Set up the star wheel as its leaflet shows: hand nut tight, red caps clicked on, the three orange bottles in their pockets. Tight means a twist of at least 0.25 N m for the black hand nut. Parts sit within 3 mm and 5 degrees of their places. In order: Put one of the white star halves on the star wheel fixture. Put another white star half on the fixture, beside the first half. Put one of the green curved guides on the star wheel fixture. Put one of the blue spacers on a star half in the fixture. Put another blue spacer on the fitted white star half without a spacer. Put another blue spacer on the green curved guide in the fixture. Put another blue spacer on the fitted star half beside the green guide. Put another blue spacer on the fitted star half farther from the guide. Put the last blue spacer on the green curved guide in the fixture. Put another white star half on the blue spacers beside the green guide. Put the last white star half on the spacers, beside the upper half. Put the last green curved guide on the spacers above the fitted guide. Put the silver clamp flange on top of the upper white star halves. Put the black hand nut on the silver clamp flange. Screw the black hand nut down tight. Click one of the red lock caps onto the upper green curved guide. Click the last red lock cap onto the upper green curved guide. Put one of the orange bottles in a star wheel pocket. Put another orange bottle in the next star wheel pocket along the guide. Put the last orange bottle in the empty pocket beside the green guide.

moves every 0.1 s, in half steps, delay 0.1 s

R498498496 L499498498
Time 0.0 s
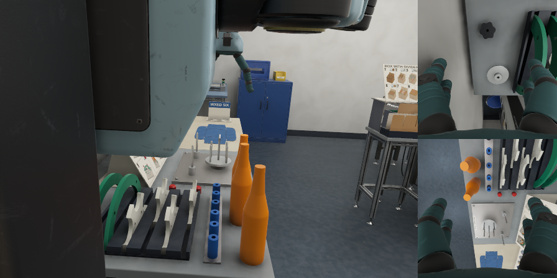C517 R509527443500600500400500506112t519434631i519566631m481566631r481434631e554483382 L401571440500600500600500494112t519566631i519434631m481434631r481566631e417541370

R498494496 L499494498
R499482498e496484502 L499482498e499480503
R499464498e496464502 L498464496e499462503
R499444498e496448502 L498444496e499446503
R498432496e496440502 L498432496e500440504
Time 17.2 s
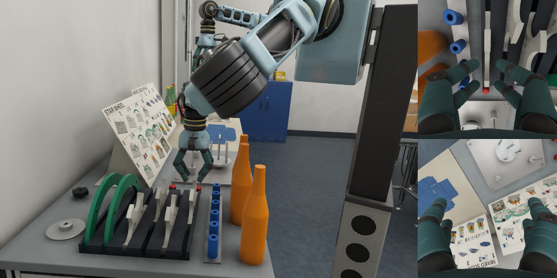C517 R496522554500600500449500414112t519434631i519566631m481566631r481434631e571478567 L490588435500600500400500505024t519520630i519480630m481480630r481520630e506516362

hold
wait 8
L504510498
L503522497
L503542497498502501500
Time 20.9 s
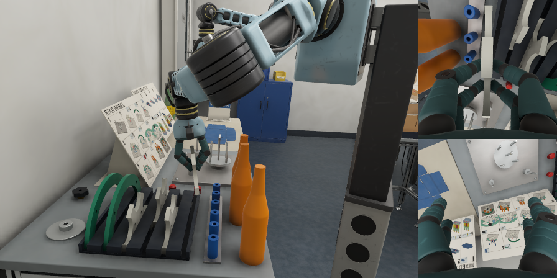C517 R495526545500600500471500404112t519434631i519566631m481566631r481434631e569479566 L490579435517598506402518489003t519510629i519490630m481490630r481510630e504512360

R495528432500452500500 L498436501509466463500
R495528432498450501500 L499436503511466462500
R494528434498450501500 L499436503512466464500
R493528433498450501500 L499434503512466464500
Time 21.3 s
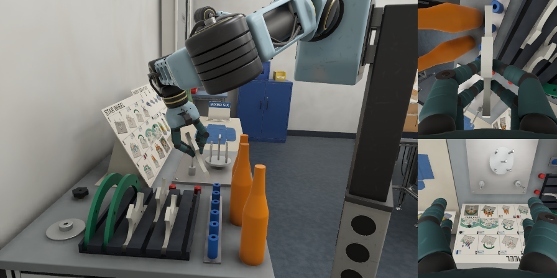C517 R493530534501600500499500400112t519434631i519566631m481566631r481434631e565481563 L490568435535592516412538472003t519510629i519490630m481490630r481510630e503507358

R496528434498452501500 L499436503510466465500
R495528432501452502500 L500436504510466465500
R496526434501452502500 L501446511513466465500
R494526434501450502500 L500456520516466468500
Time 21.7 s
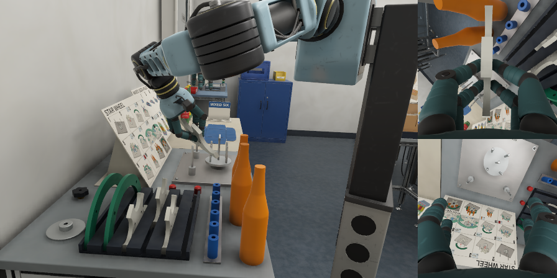C517 R492535523500600500527500404112t519434631i519566631m481566631r481434631e560483559 L490557436547583530428556459003t519510629i519490630m481490630r481510630e504502356

R496528434498450501500 L500472533519466469500
R495528432498450501500 L499484545522466472500
R494528434498450501500 L497494554526466475500
R494526434500450500500 L497498561528464476500
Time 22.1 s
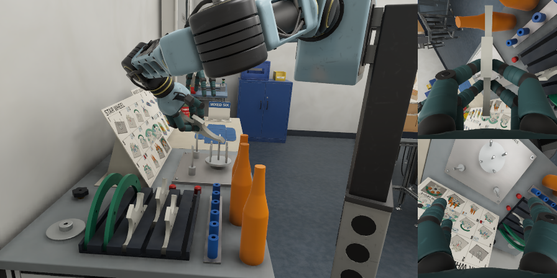C517 R491540512500600500553500415112t519434631i519566631m481566631r481434631e556485555 L489553442553570548447571454003t519510629i519490630m481490630r481510630e505501355

R494528434500452500500 L497502561528464476500
R495528432500452500500 L500502562527464477500
R496528434498452501500 L499504560527466477500
R496526434498450501500 L499506560528464478500
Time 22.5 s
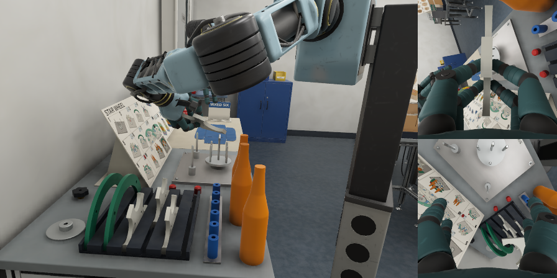C517 R489545501501600500574500433112t519434631i519566631m481566631r481434631e550487548 L488553453550554568467584458003t519510629i519490630m481490630r481510630e506507356

R494526434499450503500 L500514557531464481500
R494526434499450503500 L502524552533464485500
R496528434501452502500 L503534549534464487500
R495528432500452500500 L502540547534464489500
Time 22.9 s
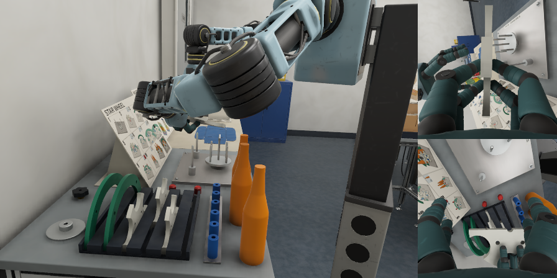C517 R488549490500600500590500456112t519434631i519566631m481566631r481434631e546489541 L487555462540536584484593468003t519510629i519490630m481490630r481510630e510515357

R496526434500452500500 L502544547533464491500
R495526436498452501500 L502546547533464491500
R496522444499458503500 L504544547533464491500
R498516457499468503500 L504544547533466491500
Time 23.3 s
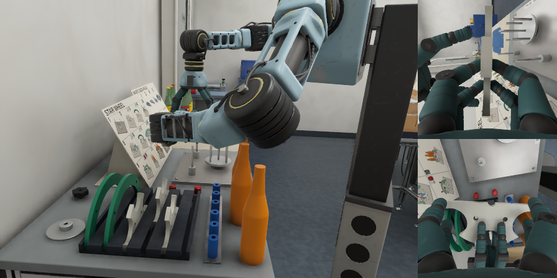C517 R487554479501600500598499482112t519434631i519566631m481566631r481434631e542492532 L486561470524516596494599485003t519510629i519490630m481490630r481510630e520527361

R499510474499480503500 L506538541528470494500
L506530532522476494500
L506518522514484496500
R504500498
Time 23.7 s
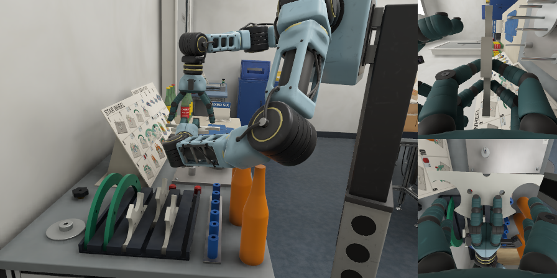C517 R486556474500600500600500494112t519434631i519566631m481566631r481434631e541493528 L486567477509500600500600500003t519510629i519490630m481490630r481510630e531539370

hold
hold
hold
hold
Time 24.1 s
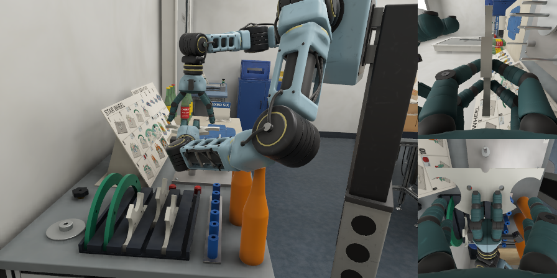C517 R486556474500600500600500494112t519434631i519566631m481566631r481434631e541493528 L486568477506498600501600502003t519510629i519490630m481490630r481510630e533541372

hold
hold
R505498502
R505496502
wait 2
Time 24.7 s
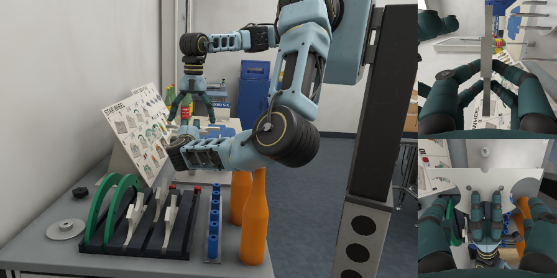C517 R486556474500600500600500494112t519434631i519566631m481566631r481434631e541493528 L486568477506498600501600502003t519510629i519490630m481490630r481510630e533541372

hold
R503508501
R501520502
R498536501497502499500
R498548501t500506500i500494500m500494500r500506500
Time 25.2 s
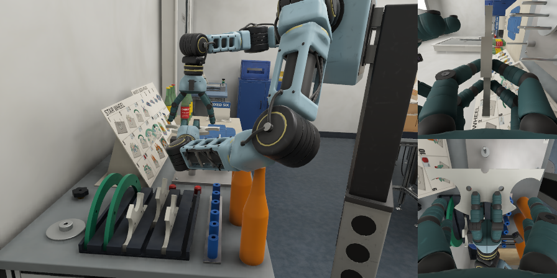C517 R486557474500600500600500494112t519434631i519566631m481566631r481434631e541493528 L486568477506498600501600502003t519510629i519490630m481490630r481510630e533541372

R499548498t500512500i500488500m500488500r500512500
R502540499t500512500
R503524501t500511500i500489500m500489500r500511500
Rt500502500i500497500m500497500r500503500
